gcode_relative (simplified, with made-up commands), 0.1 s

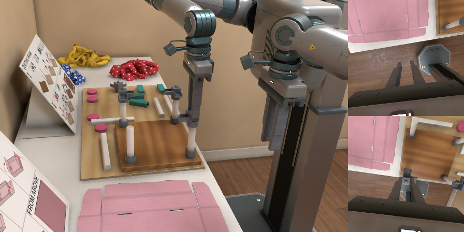R 430 198 186, 0 0 -100, 0 -100 0, 27. L 313 450 221, 0 0 -100, -2 -100 0, 31. Base. Camera 714 1100 640, -21 -87 -45, -97 22 4

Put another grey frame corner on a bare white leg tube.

T1 G91 G1 X0.2 Y0.3 Z-2.0 A0.0 B0.0 C0.0 S0.0
